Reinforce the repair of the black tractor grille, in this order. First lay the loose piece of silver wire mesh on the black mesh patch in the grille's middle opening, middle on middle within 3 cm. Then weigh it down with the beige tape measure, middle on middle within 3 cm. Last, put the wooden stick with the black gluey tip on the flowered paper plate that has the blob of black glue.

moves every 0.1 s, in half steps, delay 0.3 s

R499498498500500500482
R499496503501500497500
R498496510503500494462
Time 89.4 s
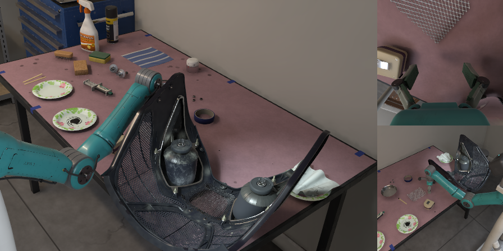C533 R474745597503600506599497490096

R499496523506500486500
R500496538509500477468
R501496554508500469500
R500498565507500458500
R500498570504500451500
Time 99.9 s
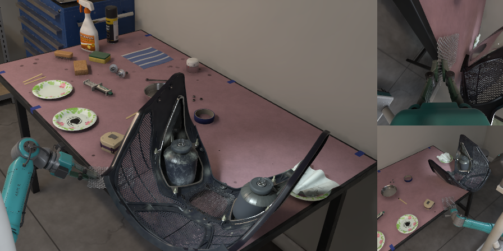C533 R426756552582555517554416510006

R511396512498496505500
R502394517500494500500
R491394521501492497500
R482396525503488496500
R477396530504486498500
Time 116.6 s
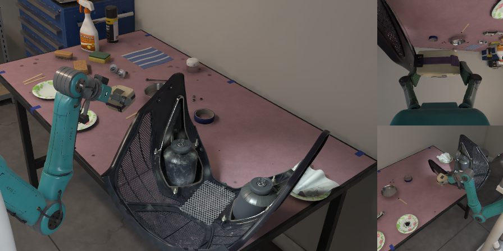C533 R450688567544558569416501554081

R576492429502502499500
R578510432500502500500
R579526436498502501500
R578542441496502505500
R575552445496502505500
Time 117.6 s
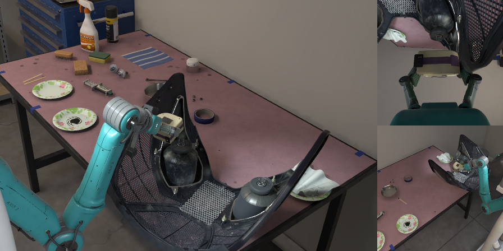C533 R490696533545559567417500555081

R560580473496502502500
R558584477496502502500
R554584479496502502500
R549580481496500502500
R543574487496500500500
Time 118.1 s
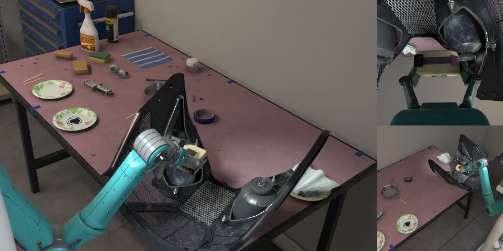C533 R508718524543564564417500556081

R534562491496502500500
R524550494
R518538495498500501500
R510528497498500501500
R505520497
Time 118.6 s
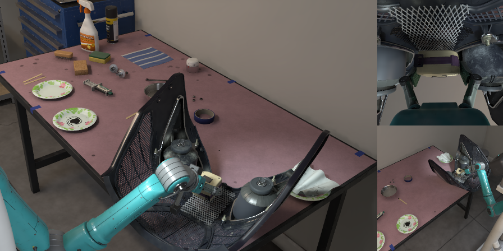C533 R521739520542567562417500556081

R502518499
R499510498
R497506499499500498514
hold
R497498499500500500500
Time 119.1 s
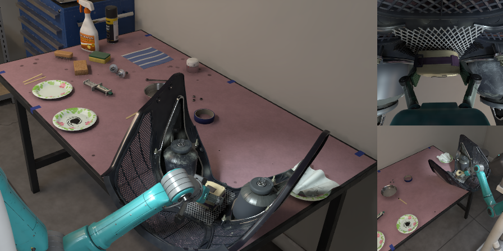C533 R523747520541567561417500556081

hold
hold
hold
hold
hold
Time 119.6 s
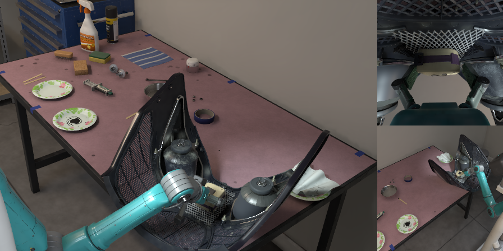C533 R523748520542568561417500556096

hold
hold
R498498501
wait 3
R495488496
R492478493
R486460490
R478442489
R467428493502500499500
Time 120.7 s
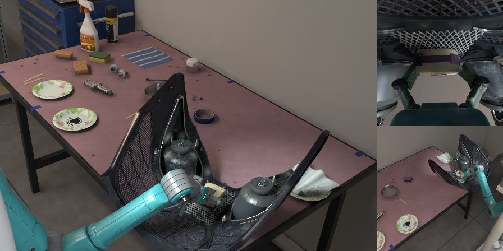C533 R523747520542568561417500556096

R457418500
R447414512504502498500
R441414522505502497476
R438416528505500497500
R436418533505500497460
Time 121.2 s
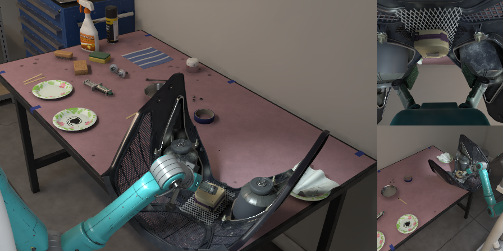C533 R516731518542567561418500557096

R435420536505500497460
R434422539504500495460
R434424541504500495460
R432426547505500497460
R434432550505500497474
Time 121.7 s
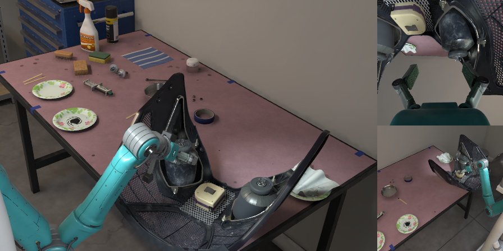C533 R499709526545563563419500558091

R434436555505500497500
R434442559504500498500
R435448566504500498500
R439458573
R440468576
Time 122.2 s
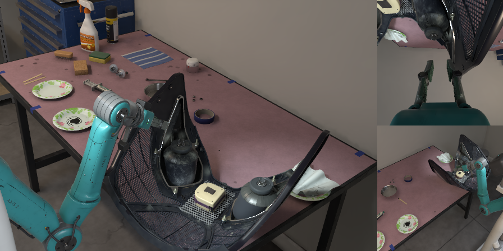C533 R479689541549558566419501559030

R444478583500500500500
R450492587500502500500
R457506590498502501500
R461516590496502502500
R468526591496500502500
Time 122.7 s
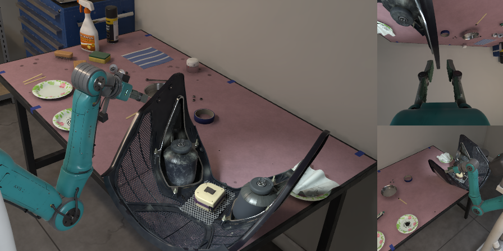C533 R465681560549557566420501560030

R473536591497500504500
R478546588496500505500
R483550583496500505500
R487554583497500504500
R491558582497502504500
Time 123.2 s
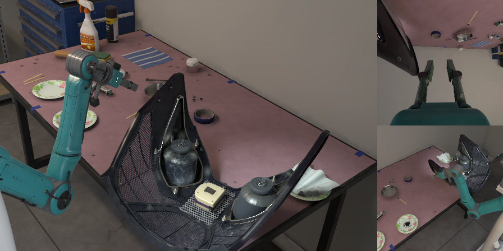C533 R456687586549561563421501561030

R491562579497502504500
R495564577497500504500
R497568576497500504500
R499568575497500504500
R499568575497500504500
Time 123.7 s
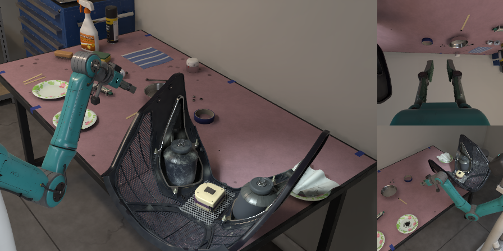C533 R452703610547565559422501562030

R499570572497500504500
R501570572497500504500
R502570569
R502572569499500503500
R503574566497500504500
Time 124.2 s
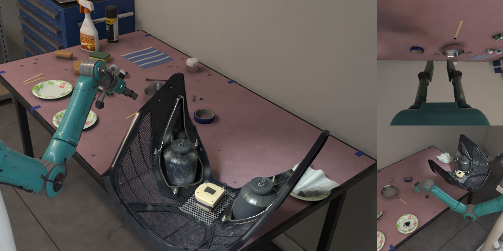C533 R452724633545570556422500563030

R505568561497500504500
R505562554497500504500
R505552545
R504542534499500503500
R503528523499502503500
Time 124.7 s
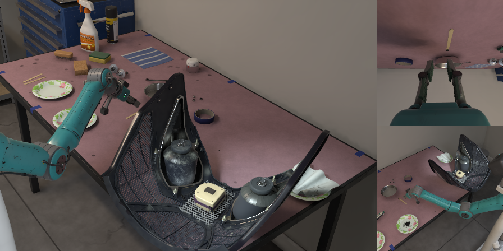C533 R452743651544572554422500563030

R503518514
R504510507
R503504501
R502498499
R501498497498500501500
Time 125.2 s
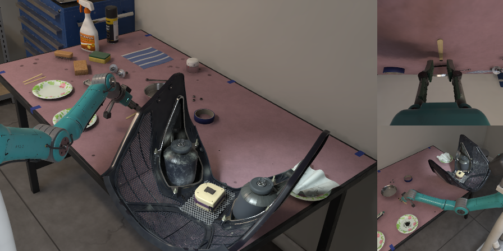C533 R453754660543574552423500564030

hold
hold
hold
hold
R501496497
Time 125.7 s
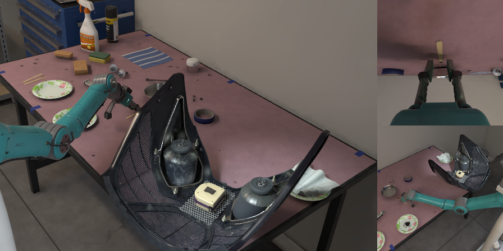C533 R453755661543574551423500564030

R503496496
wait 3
R497498499
R496502500
R496504500
R499506498
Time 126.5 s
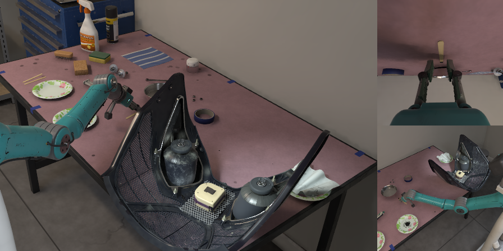C533 R453755661543574551423500564030

R499506498
R499506498
R499504498
R500504496
R500508496
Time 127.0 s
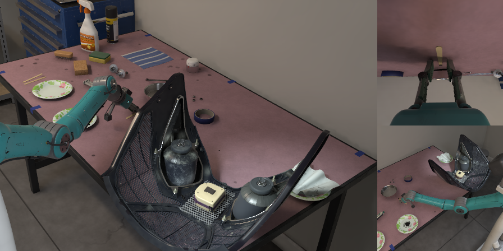C533 R453757661543574551423500564030

R499496498500500500500
hold
hold
R500496496
hold
hold
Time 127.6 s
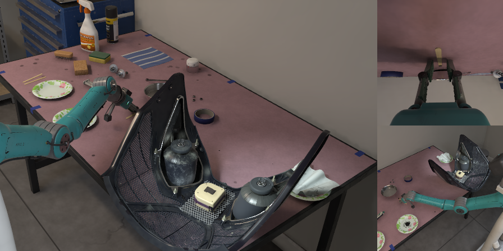C533 R453758661543574552423500564030

hold
R501498497
R501500497500500500479
hold
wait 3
R499500498500500500497
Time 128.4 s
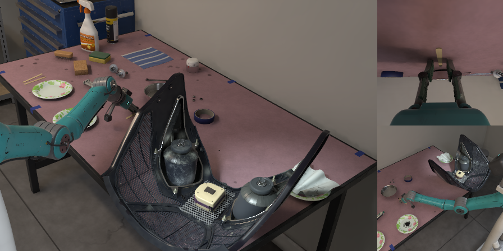C533 R453757661543574552423500563025

hold
hold
hold
hold
R498494496
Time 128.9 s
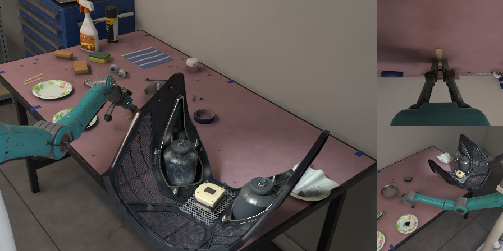C533 R453758661543574552423500564008

R495484494
R481470490
R467464484
R448458478502500499500
R433460472
R420466467
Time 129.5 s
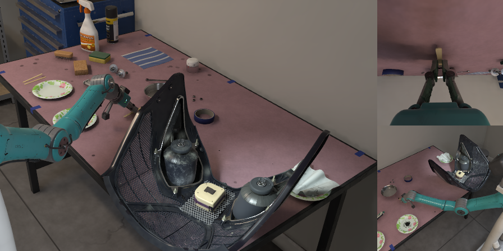C533 R450754660542574552423500563008

R414476464
R409486459
R407494460
R407502460
R410508461
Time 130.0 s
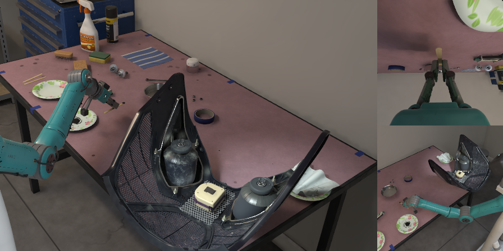C533 R430746652543574552423500563008

R418516464
R427520468
R443522473498502501500
R460518480
R476512488
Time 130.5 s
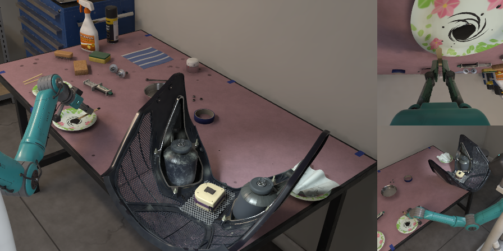C533 R406749642543574552423500563008

R487504493
hold
hold
hold
R499504498
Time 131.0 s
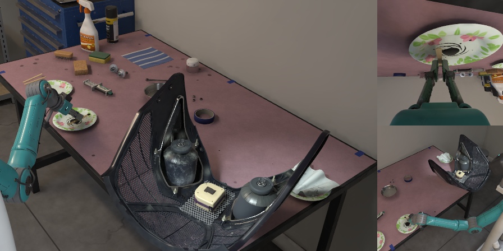C533 R398753638543574551423500564008

R497510499
R496512500
R497512499500500500518
hold
R499500498
hold
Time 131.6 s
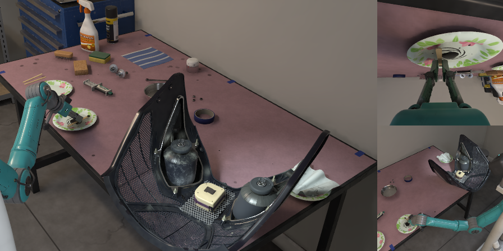C533 R397755639543574551423500564008

hold
hold
hold
R498492496
R498484496
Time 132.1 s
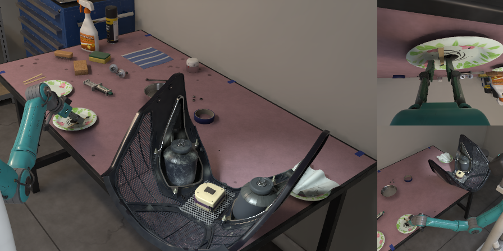C533 R397756639543574551423500564026

R496468493502500499500
R491454487504500498500
R484438477505500497500
R477426469506500495500
R473418465508500494500
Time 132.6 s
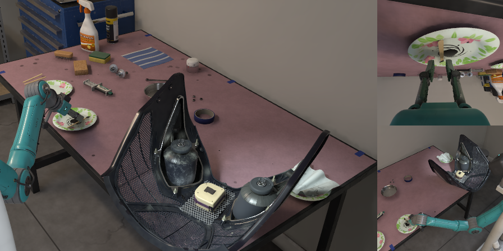C533 R396750637543574552423500564026

R469418462510500493500
R470424464509500491500
R477436469505502493500
R484454477504502495500
R490470485
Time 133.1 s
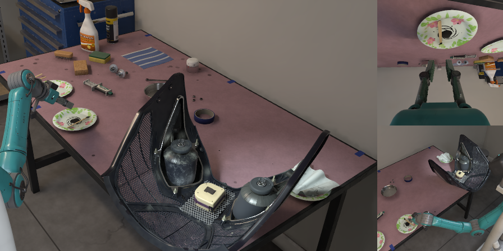C533 R389732629547567557423499563026

R495486491502500499500
hold
hold
hold
hold
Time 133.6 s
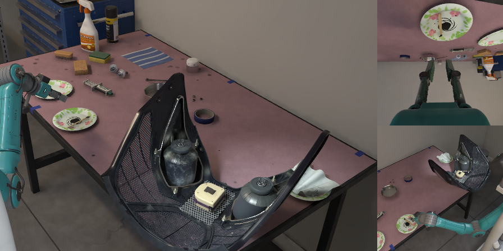C533 R386724625549564559423500564026

hold
hold
hold
hold
hold
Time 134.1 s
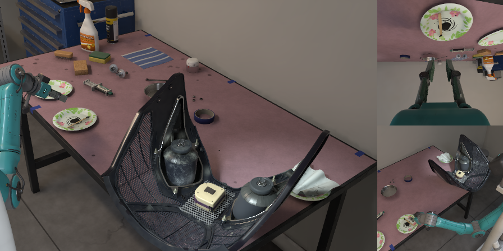C533 R386724625549564559423500564026

hold
hold
hold
hold
hold
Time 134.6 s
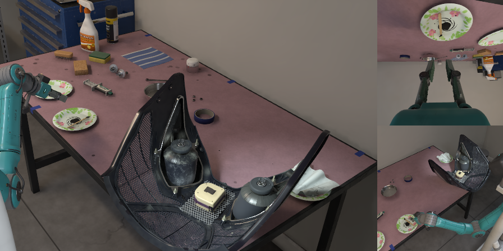C533 R386724625549564559423500564026

done
